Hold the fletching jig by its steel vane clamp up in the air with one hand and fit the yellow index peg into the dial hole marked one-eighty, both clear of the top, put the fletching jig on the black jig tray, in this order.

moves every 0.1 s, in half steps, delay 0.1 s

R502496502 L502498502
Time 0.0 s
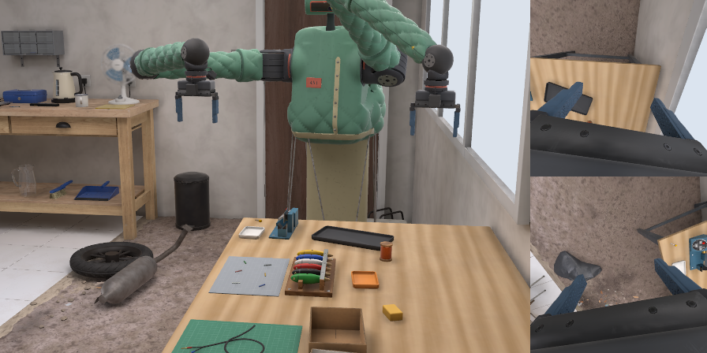C513 R447573768500600500595500469110e390532880 L624578723500600500595500469110e560461813

R502492502 L502494502
R502480502e506490487 L502482502e499500488
R504464501e506472487 L502464502e500482488
R504448501e506460487 L504448501e499470488
R504444503e506460487 L504446503e497472488
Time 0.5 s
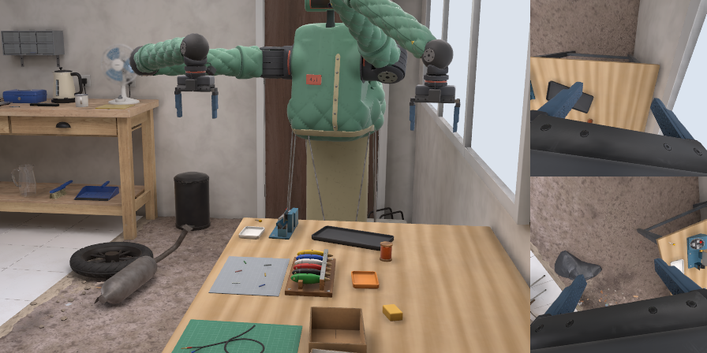C513 R447567768500600500595500469110e390526880 L624571723500600500595500469110e560455814

R502446504e506462487 L502448502e497472488
R502450502e506462487 L502452502e499472488
R502456500e506462487 L502456500e500474486
R504458500e506464487 L504460501e500476486
R504456501e506464487 L504458501e498474486
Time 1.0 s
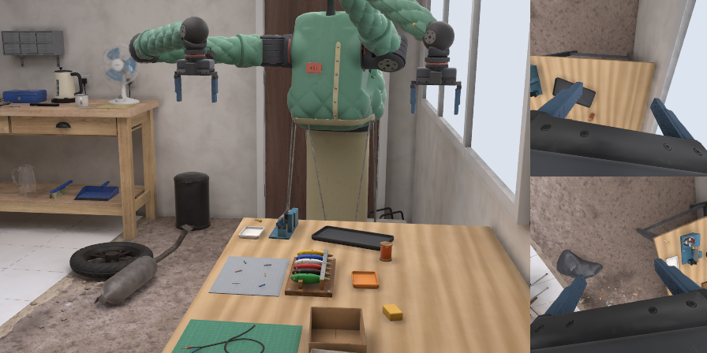C513 R447555768500600500595500469110e390514880 L624560723500600500595500469110e559444814

R504456503e504464487 L504458501e498474486
R502464504e505468489 L502464502e500478484
R502478502e506482487 L502480504e500492484
hold
hold
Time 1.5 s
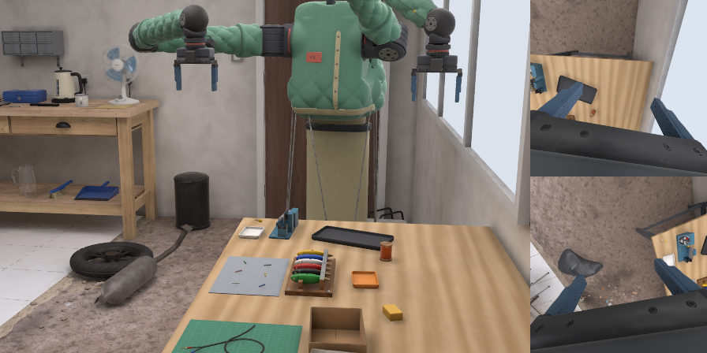C513 R447549768500600500595500469110e390507881 L624553723500600500595500469110e560436813

hold
hold
hold
Le510506487
Le527492487
